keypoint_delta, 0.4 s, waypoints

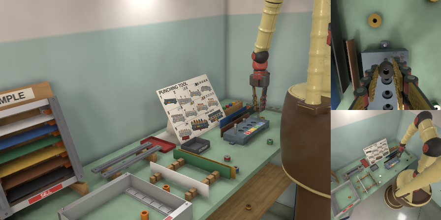R 467 550 1532, 0 100 -1, 73 -1 -68, 26. Base. Camera 1483, -2 33 94, 100 7 0

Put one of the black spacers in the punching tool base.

R501505501518501482480501517 B500500500
